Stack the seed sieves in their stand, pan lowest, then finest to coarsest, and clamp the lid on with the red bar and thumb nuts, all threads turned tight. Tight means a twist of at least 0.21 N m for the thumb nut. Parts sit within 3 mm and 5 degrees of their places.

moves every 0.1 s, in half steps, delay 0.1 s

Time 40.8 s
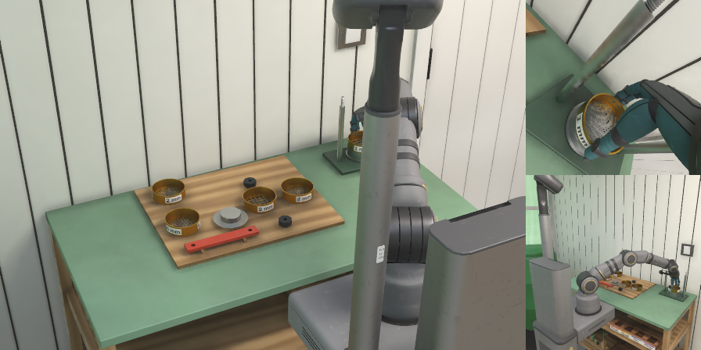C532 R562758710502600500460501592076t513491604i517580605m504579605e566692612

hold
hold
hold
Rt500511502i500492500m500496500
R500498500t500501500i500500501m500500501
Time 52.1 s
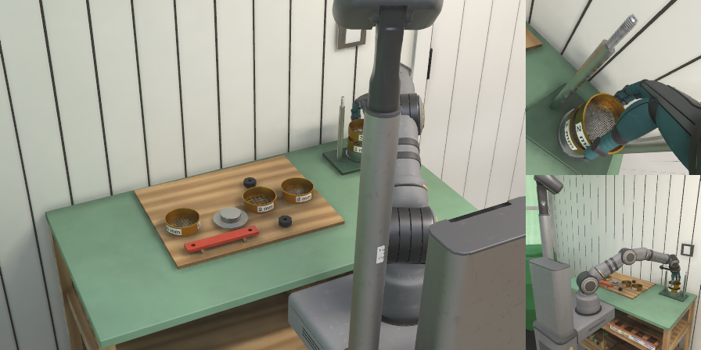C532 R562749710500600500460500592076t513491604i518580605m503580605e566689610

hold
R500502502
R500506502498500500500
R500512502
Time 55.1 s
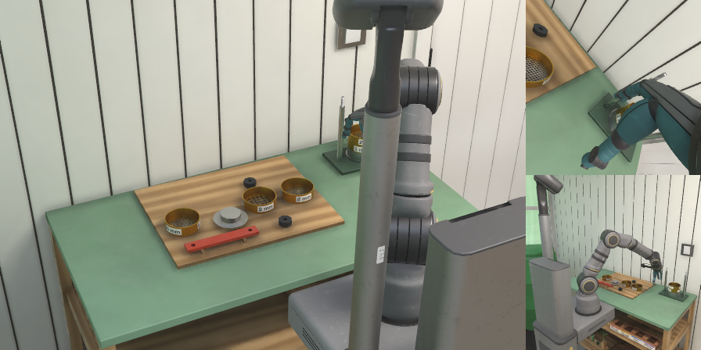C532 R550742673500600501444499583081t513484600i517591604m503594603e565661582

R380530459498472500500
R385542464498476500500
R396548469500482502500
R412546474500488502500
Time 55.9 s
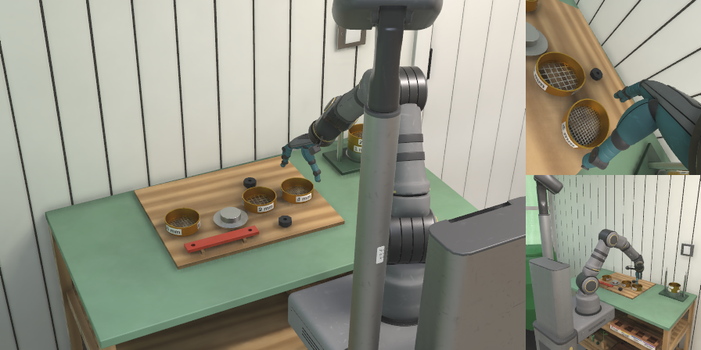C532 R517755662500600500428500570081t513484600i517591603m503594603e559663586

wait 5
R502500502
hold
hold
hold
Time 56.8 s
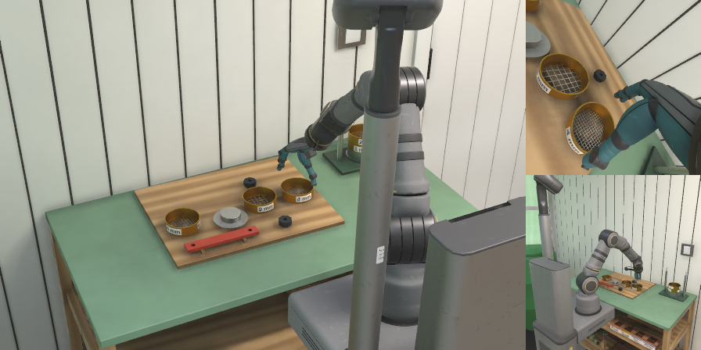C532 R517756662500600500428500570081t513484600i518591603m503594603e560663586

R502504500
R502512502
R502526502
R502538502
R502542500
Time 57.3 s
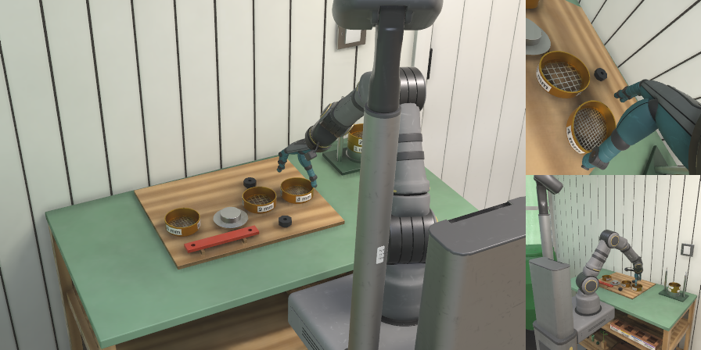C532 R517758662500600500428500570081t513484600i518592603m503594603e560665588

R502536500
R500520500
R500508500
hold
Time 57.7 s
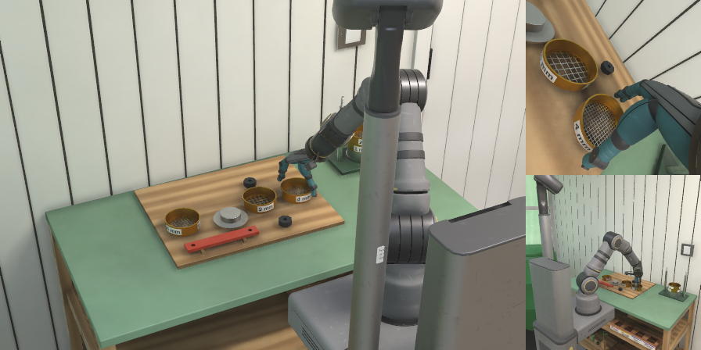C532 R517764662500600500428500570081t513484600i518592603m503594603e561667591

hold
R500502500t500504503i500492503m500495503
Rt500510504i500486502m500489502
Rt500512504m500488502
R502502500t500511502i500489500m500489501
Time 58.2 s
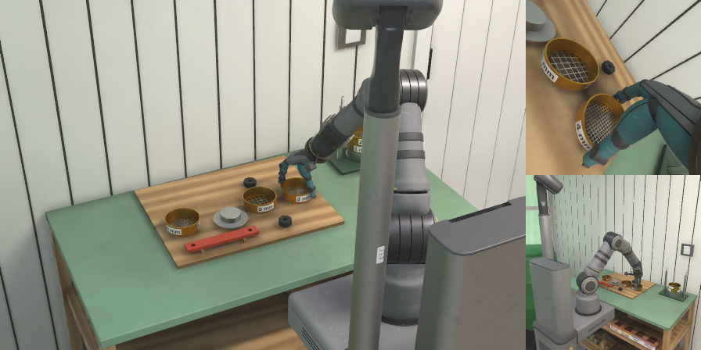C532 R517764662500600500428500570080t513491603i518581605m503585605e561667591

Rt500497499i500503500m500488500
R502504502t500499500i500496501m500499500
R500502502t500509502i500491501m501500500
R500500500t500520503i500486500m500499500
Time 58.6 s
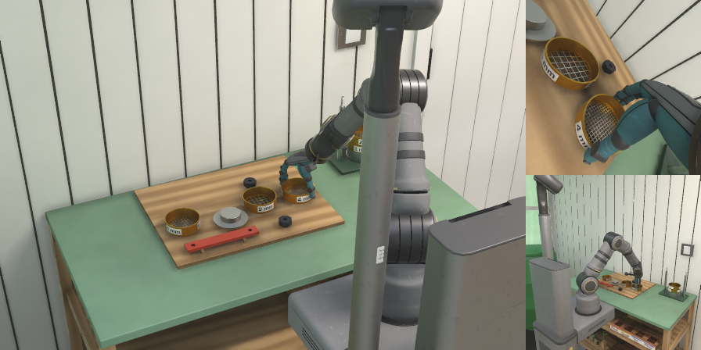C532 R517765662500600500428500570079t513488603i518580606m503580605e561667591

R500496500t500521503m500495500
R502492500t501522504i499482500m500490500
R505482503t501521504i499481500
R513470505
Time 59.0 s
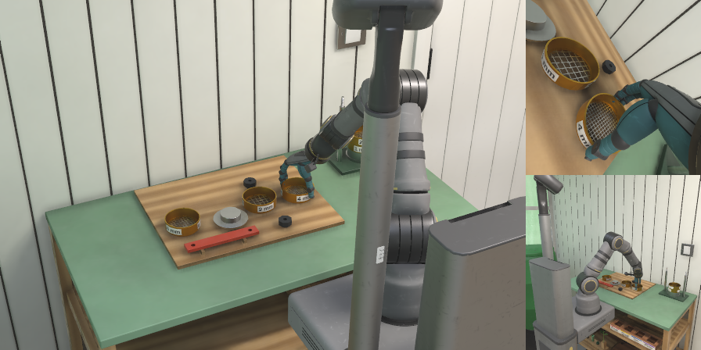C532 R517764662500600500428500570075t512491604i518579605m503579605e561667591

R528454510500502500500i499483500
R546442514500506500500
R571434522500512500500
R588434528500518500500
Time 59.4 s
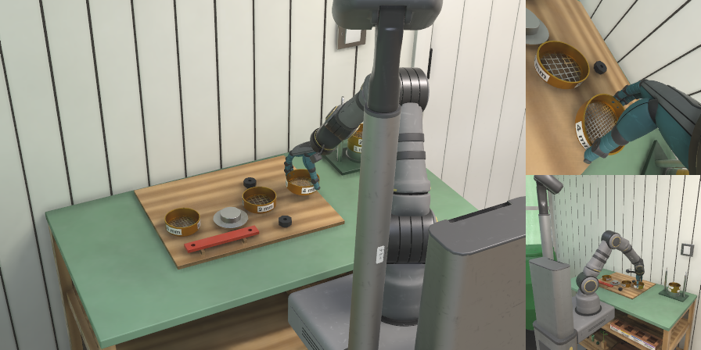C532 R525755665500600500431500572076t513490603i518579605m503579605e562663586

R603442535500522500500
R610450539498526500500
R613454546498526500500
R610456549500526500500
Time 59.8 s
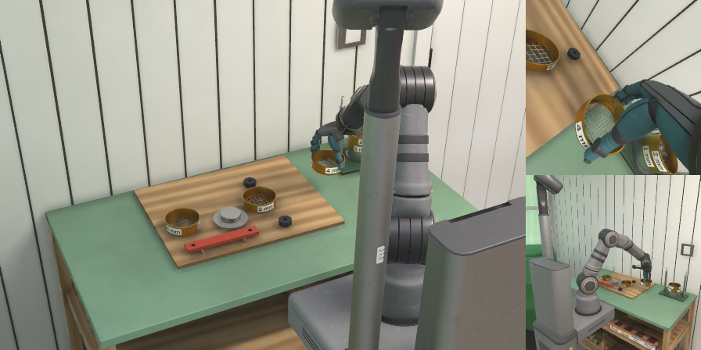C532 R543745671500600500442500581076t513490603i518579605m503579605e565662583

R606458558500526498500
R597464569500526498500
R578472581500522498500
R560484589500518500500e501542562
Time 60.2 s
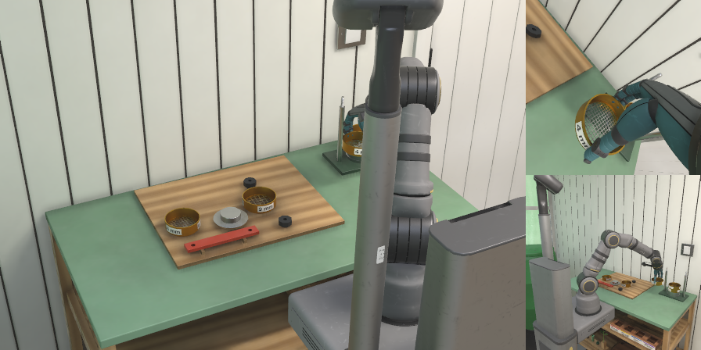C532 R559739681500600500453500588076t513490603i518579605m503579605e567665588

R534498598500512500500
R514510602
R497518598
R486522589
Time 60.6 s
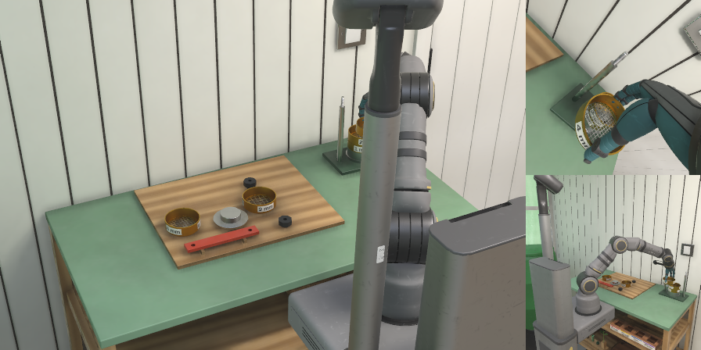C532 R565739700500600499459501591076t513490603i518579605m503579605e567676602

R483524568
R483522547
R488514526
hold
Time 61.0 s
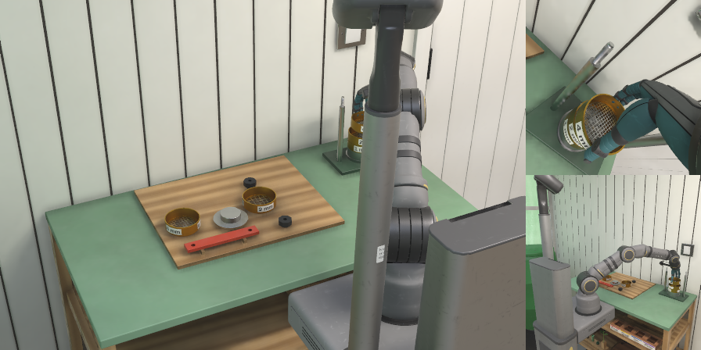C532 R562743709500600499460501591076t513490603i518579605m503579605e567688610

hold
R500498500502500500500
hold
hold
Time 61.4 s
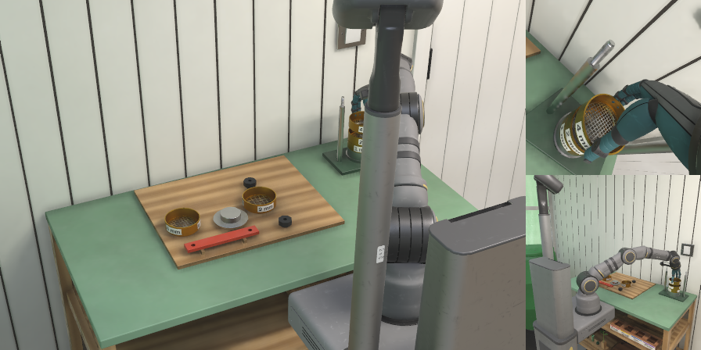C532 R562744710500600500460500591076t513490603i518579605m503579605e567688610

R500502500500500498500
R500506502499500496500
R498512502
R500516502
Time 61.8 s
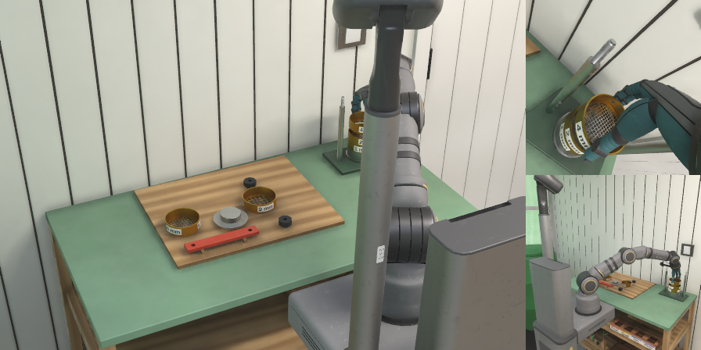C532 R562744710501600500460501591076t513490603i518579605m503579605e566689610

R500518500
R500514500
R500508500
hold
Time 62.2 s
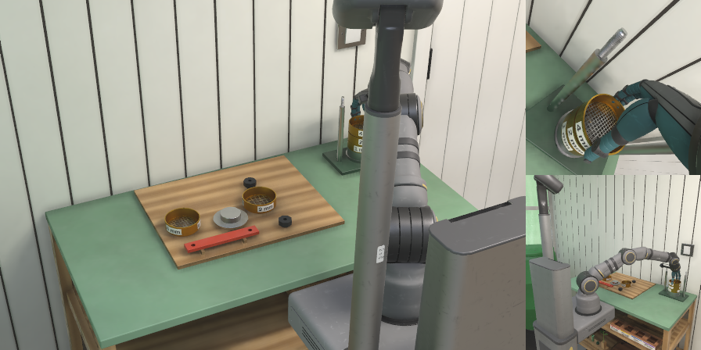C532 R562747710502600499460501591076t513490603i518579605m503579605e566689610

hold
R500500500
hold
hold
R500502500
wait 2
Rt501511503i499491501m500496500
R500500500t501500500i500499500m500499500
R500498500t500499500i500501500m500501500
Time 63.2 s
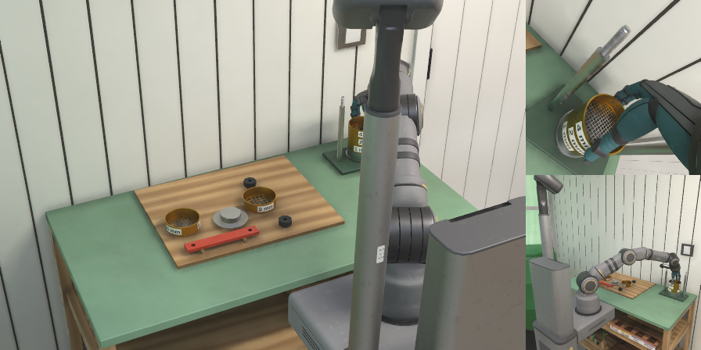C532 R562747710502600499460501591079t513488603i518580605m503579605e566690611

R500494500t500499500i500502500m500502500
R498484500t500499499i500502500m500503500
R496468499502500502500t500498499i500502500m500503500
R491446496t500493496i500511498m500512498
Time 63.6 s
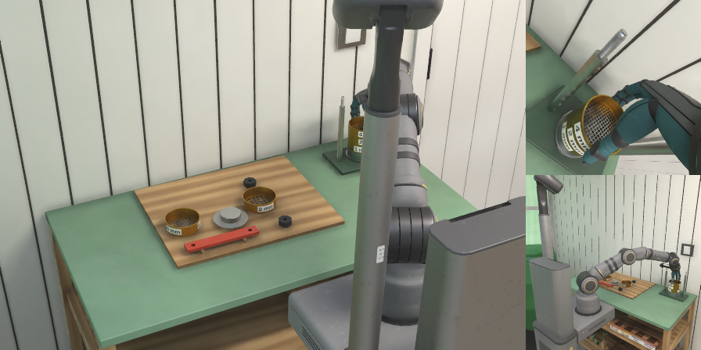C532 R561744710501600500459501591081t513486602i518583605m503583605e566689610

R483428492i500512496m500512497
R463412483500500502500t500498498
R443410471t500502501
R418422455t501502502
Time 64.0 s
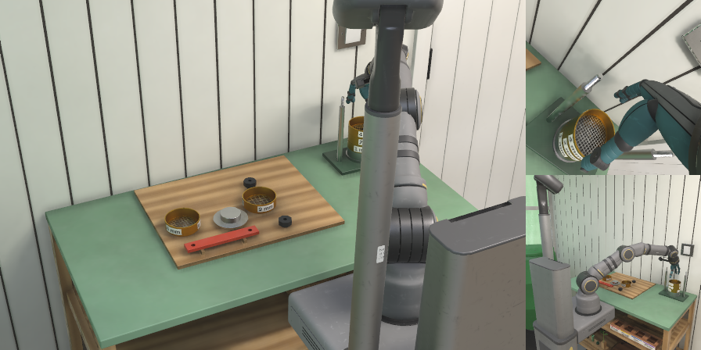C532 R554730707500600500460500591081t513483600i518591603m503594603e563683607

R402442441i500503498
R392468431t500501500i500503498
R389488426500500500500t499501500i500503498
R390504422i500503498
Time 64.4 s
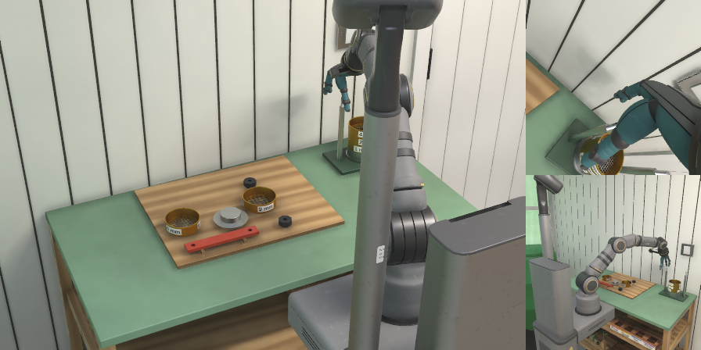C532 R538724696500600500460500592081t513485601i518591603m503594603e556671596

R390514422i500503498
R393522421i500503498
R393526421i500503498
R395530419
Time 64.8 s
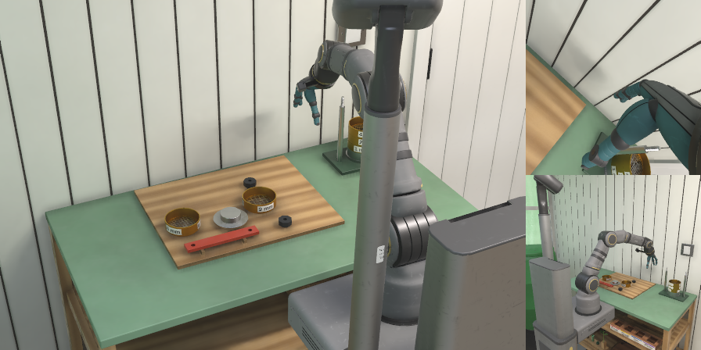C532 R519728683500600500460500592081t513485601i517591604m503594603e550664585

R395534419
R399536420
R399536418
R401538419
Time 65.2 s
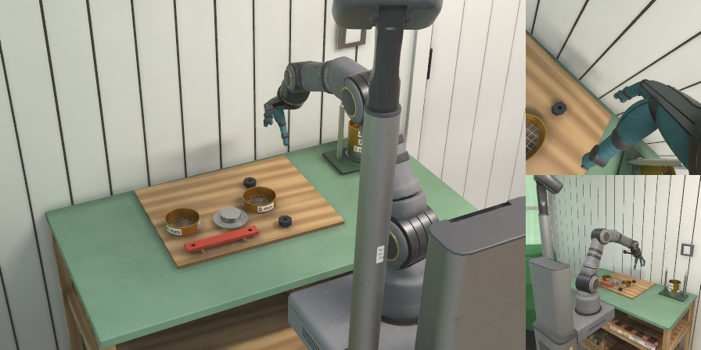C532 R501734668500600500460500592081t513485601i517590604m503594603e545662578

R399540420
R399542422
R399542422
R399544422
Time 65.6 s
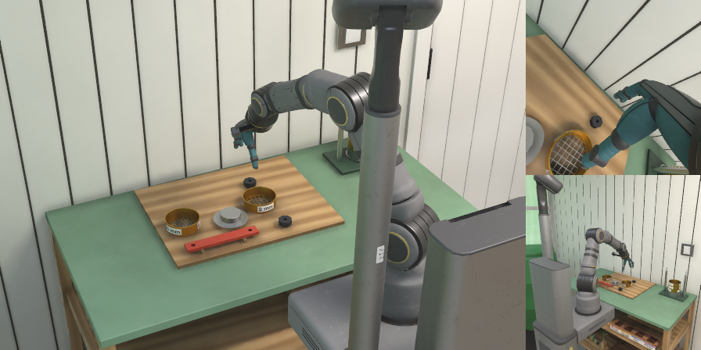C532 R481742652500600500460500592081t513485601i517590604m503594603e537663572

R399542422
R399542422
R399542422e433534458
R405542428
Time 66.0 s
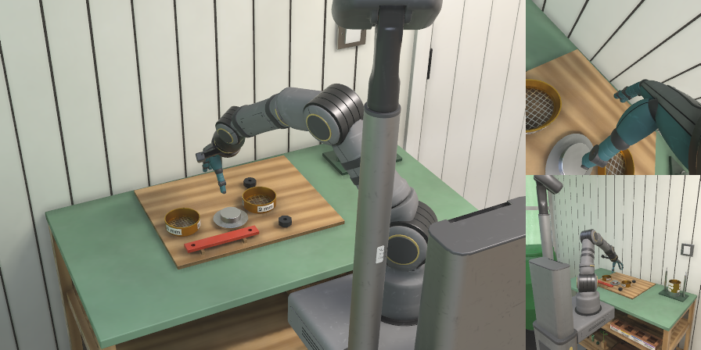C532 R465749640500600500460500592081t513485601i517591604m503594603e526667566

R414538436
R435532451
R453526465
R474516480
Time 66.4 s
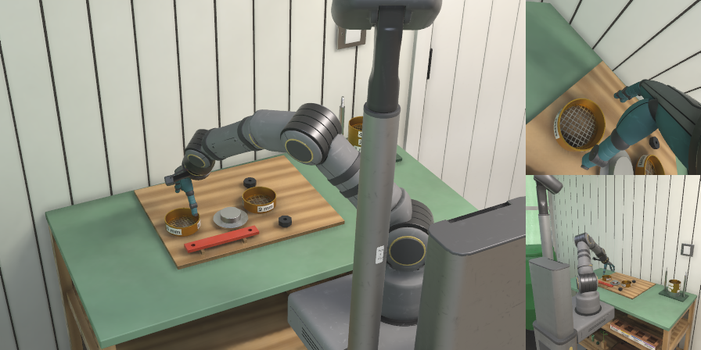C532 R451755630500600500460500592081t513485601i517591603m503594603e518673561

hold
Ri500503498
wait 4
R503498503
hold
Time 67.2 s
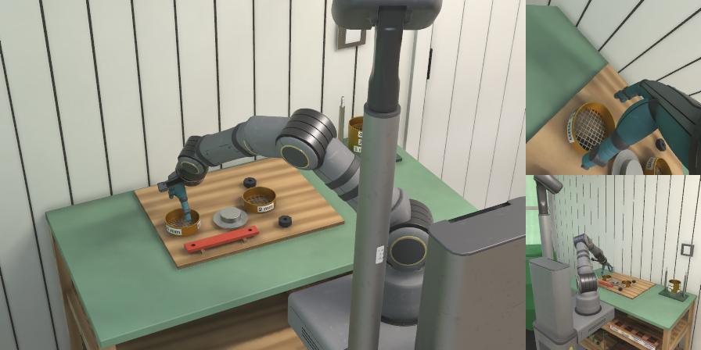C532 R450756629500600500460500591081t513485601i517591604m503594603e517674561

R503498503
R503498503
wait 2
R502504500
R504512501
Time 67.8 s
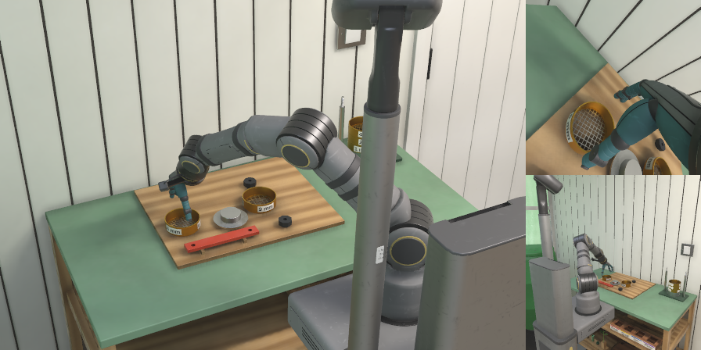C532 R451756629500600500460500591081t513485601i517591604m503594603e517674561

R503526503
R503538503
R502542502
R502536500
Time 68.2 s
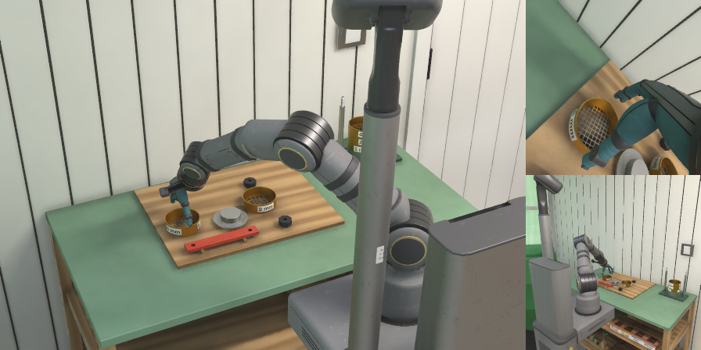C532 R451762630500600500460500591081t513485601i517591603m503594603e515676561

R502522500
hold
hold
hold
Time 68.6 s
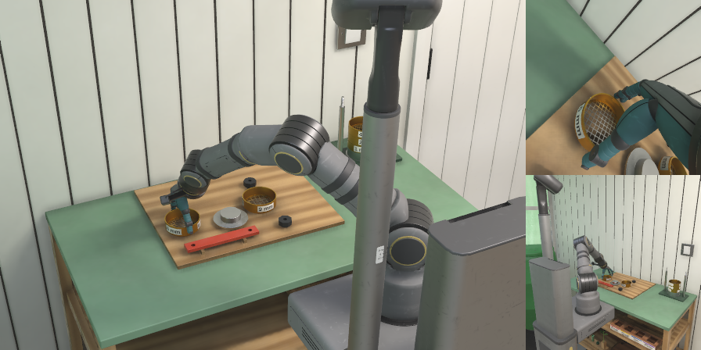C532 R451764630500600500460500591081t513485601i517591603m503594603e514677561

Rt500504502i500496502m500498502
R502500500t500509504i500490502m500492503
R502502500t500514503i500487501m500488502
Rt500512502i500490500m500488501
R502502502t500497499i500502500m500489500
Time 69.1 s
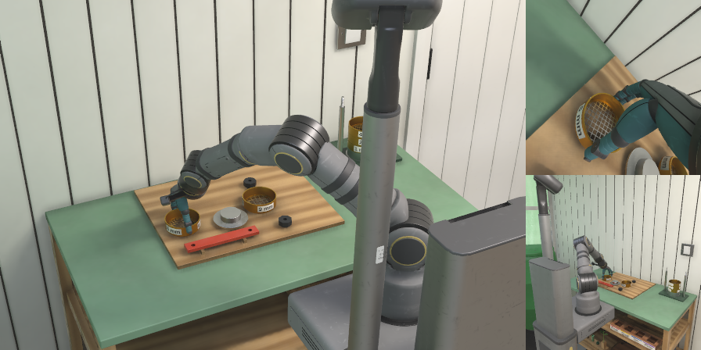C532 R451765629500600500460500591077t513493604i517582605m503583605e514678561

R502502502t500500501i500498501m500497500
R502500502t500513502i500491501m501500500
R502498500t500525503i500486501m500499501
R502496500t501528502i500485501m500496501
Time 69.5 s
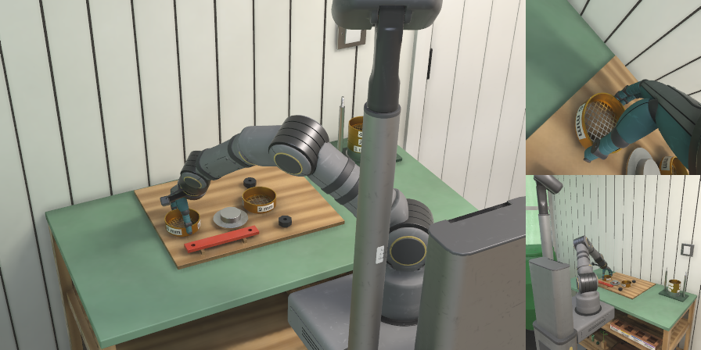C532 R451765629500600500460500591075t512495604i518582605m504583605e514678561

R502492500t501524501i500483501m500493500
R502482502m500492500
R502470502t501522501i499482501
R502452502
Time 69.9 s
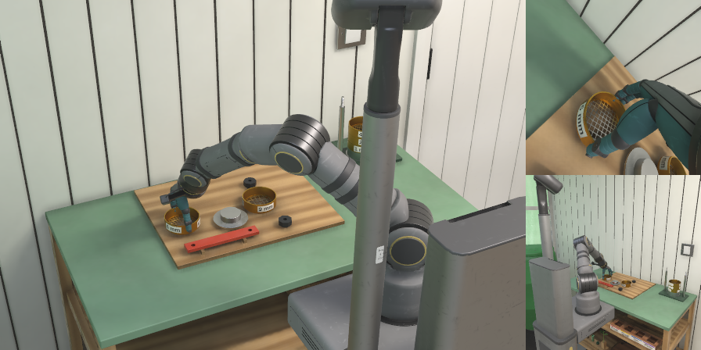C532 R451762630500600500460500591075t513495604i518582605m504582605e515677561

R502442500
R502442500500502500500
R502452500
R502470502
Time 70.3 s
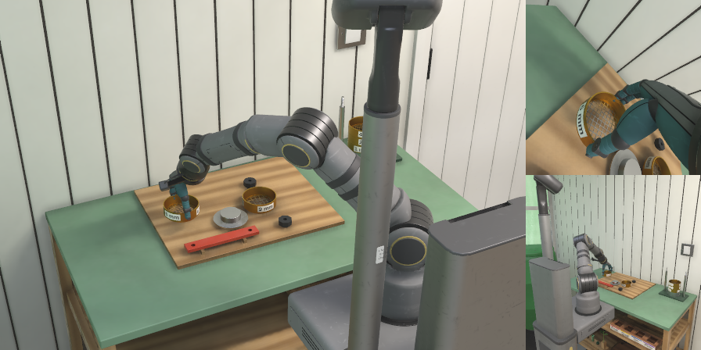C532 R451753629500600500460500592075t513495604i518582605m503582605e518673560

hold
hold
hold
B500499500
B500493500
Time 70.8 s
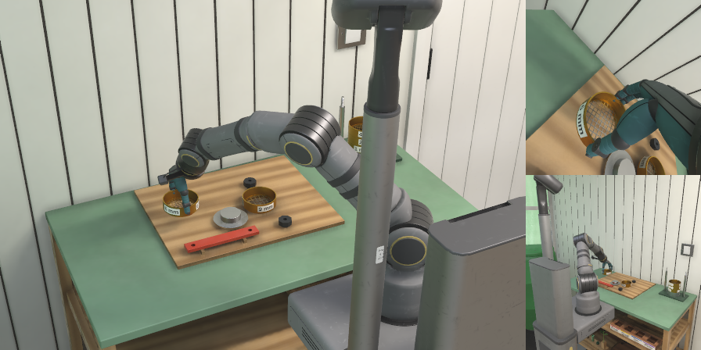C532 R451752630500600500460500592075t513495604i518582605m503582605e519672560

B500481500
B499467499
B499454499
B499445499
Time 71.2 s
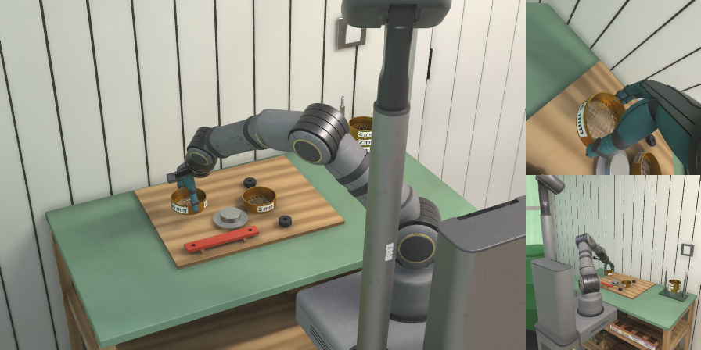C532 R463752635500600500461500592075t513495604i518582605m503582605e531672566

B499440499
B499438499
B499439499
R500498500 B499444499
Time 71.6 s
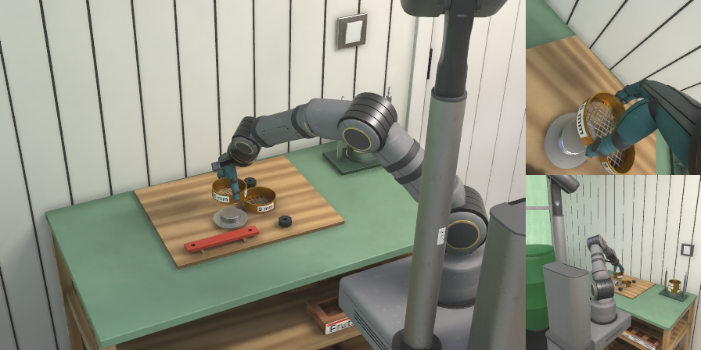C532 R487752646500600500461500592075t513495604i518582605m503582605e554672577

B499453499
B499464500
B499477500
hold
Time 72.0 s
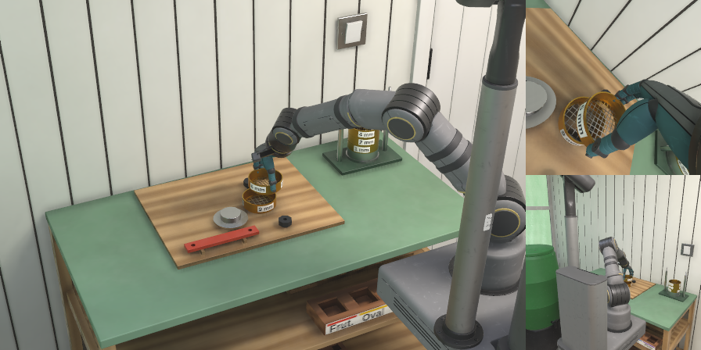C532 R501752652500600500461500592075t513495604i518582605m503582605e569672583

hold
Rt502522502i500481501
hold
hold
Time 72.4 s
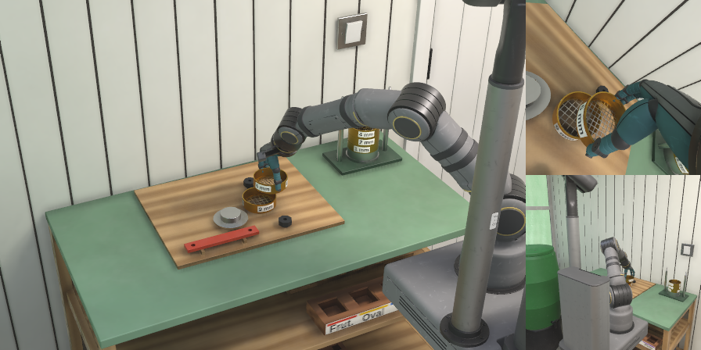C532 R502752653500600500461500592075t513495604i518582605m503582605e569672583

hold
R503496503
R513490505
R526480510
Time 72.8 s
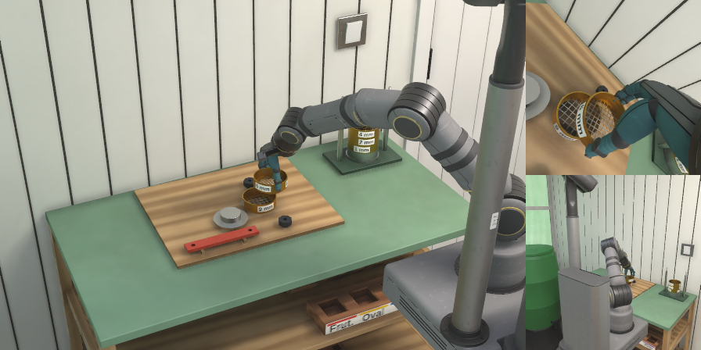C532 R502751653500600500461500592075t514495604i518582605m504582605e569672583

R547470519
R567466529
R590462538
R603460542
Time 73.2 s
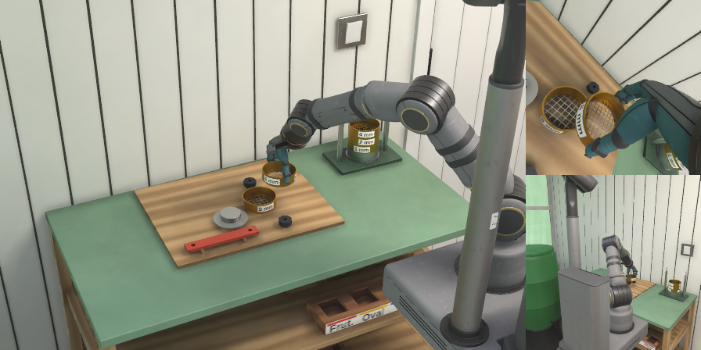C532 R510747656500600500461500592075t514495604i518582605m504582606e576666584

R615460546
R617460547
R615462546
R613464546
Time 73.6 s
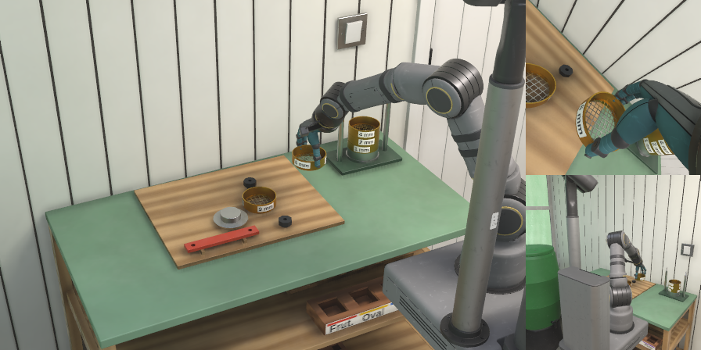C532 R530740664500600500461500592075t514495604i518582605m504582606e589660586

R610466549500498500500
R609466555
R607468563
R601472572
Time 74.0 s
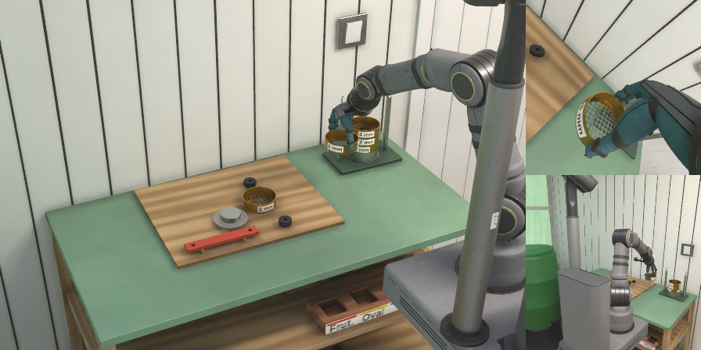C532 R551733674500600500460500592075t514495604i518582605m504582606e599657588

R586482583
R567492593
R542506604
R519516609
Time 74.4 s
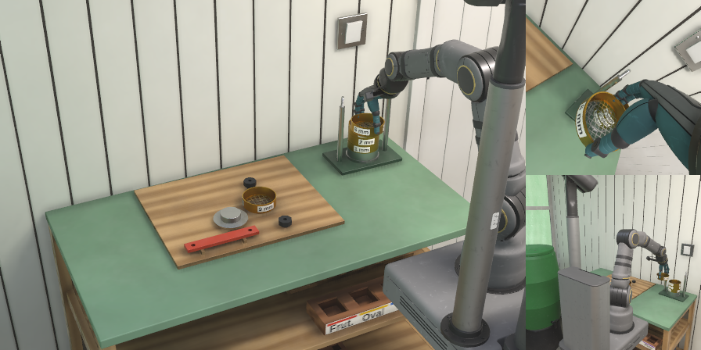C532 R564731690500600500460500592075t514495604i518582605m504582606e599659596

R500526602
R488530590
R485528568
R485524548
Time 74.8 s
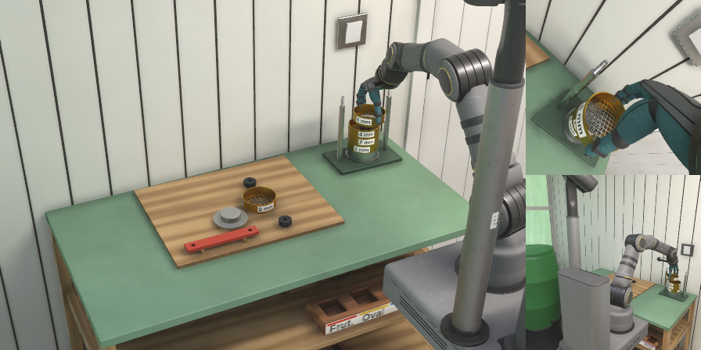C532 R563736705500600500460500592075t514495604i518582605m504582606e594668610

R490516526
hold
hold
R500498500
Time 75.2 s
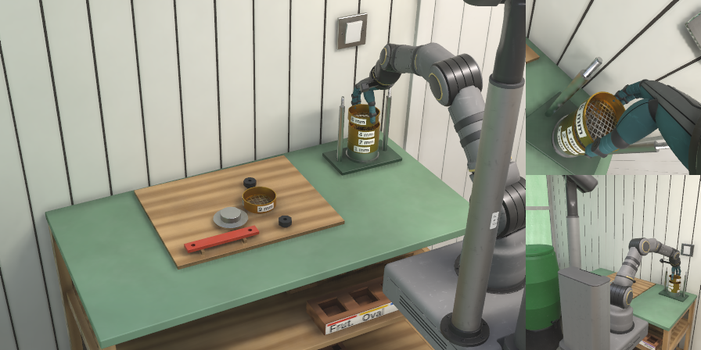C532 R562738709500600500460500592075t514495604i518582605m504582606e592671613

hold
Rt500522502i499481501m500494500
hold
hold
R500498498
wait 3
R504502501
R508508502502500498500
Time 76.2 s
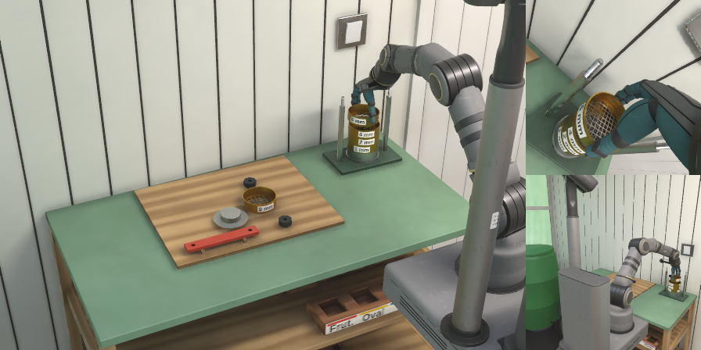C532 R561738709500600500460500592075t513494604i518582605m504582605e592670613

R508514502
R504518501
R502516502
R502514502
